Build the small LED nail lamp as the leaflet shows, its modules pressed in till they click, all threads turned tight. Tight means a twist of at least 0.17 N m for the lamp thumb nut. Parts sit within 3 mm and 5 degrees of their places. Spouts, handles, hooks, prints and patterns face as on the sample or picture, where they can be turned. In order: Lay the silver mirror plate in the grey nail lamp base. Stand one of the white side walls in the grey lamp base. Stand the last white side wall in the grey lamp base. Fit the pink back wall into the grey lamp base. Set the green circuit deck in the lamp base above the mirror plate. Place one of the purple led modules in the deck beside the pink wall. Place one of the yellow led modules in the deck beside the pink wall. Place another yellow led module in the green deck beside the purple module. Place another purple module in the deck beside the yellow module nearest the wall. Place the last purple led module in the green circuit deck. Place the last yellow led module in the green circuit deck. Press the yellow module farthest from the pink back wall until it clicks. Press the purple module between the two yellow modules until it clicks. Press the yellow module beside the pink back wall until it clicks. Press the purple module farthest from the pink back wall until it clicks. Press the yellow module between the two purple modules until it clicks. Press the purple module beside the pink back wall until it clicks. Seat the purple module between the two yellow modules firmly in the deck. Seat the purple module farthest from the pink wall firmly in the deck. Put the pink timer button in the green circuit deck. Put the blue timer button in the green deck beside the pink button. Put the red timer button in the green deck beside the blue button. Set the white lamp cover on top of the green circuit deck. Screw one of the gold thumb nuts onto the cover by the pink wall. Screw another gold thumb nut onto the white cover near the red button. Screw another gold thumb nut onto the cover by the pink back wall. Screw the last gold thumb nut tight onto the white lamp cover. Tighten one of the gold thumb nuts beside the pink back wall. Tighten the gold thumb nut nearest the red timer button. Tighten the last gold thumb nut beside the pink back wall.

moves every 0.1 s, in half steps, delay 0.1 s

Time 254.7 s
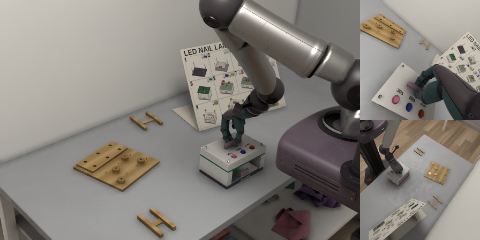C529 R548695567502600497434504575009t514532625i524556625m506556625r490543556l478542550e527574514

Rt500501500i500499500m500499500
Rt500498500i500502500m500502500
Rt500496500i500505500m500504500
Rt500497499i500507500m500507500r500499502l500499501
Rt501498499m500506500r500496504l501498505
Rt501501499i500503500r500499505l500499504
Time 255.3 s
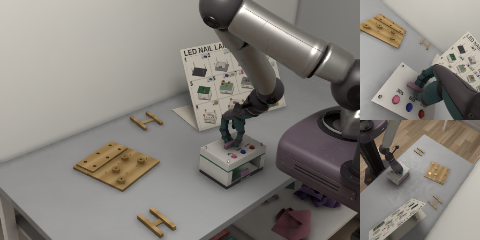C529 R548695567502600497434504575018t514528625i524562625m506561625r490543556l478541551e527574514

Rt501502500m500501500r500499503l501498504
Rr500501505l501499504
Rl501499504
Rt500501500
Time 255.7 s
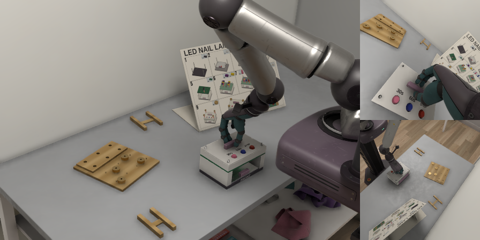C529 R548695567502600497434504575019t515529625i524564625m506563625r490541562l479539557e527574514

Rr500500502
Rl500500501
hold
R502496502t500495500i500505500m500506500r500499501
R500478500
R496458501500502500500
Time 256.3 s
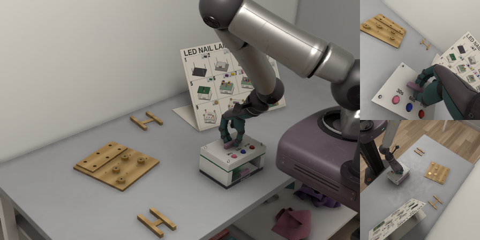C529 R548694567502600497434504575023t515528625i524566625m506566625r490541565l479539559e527574514

R473450499500510500500m500501500
R445456501500522502500
R411474502500536502500e514454426
R382488503502546502500e504472418
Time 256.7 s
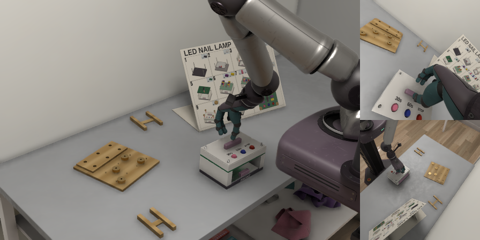C529 R542688568502600497439504579029t515525625i524568625m506569625r490540566l479539559e531565509

R364500503502552502500e494492420
R355510501502556502500
R355518501502558502500
R355526499502558500500
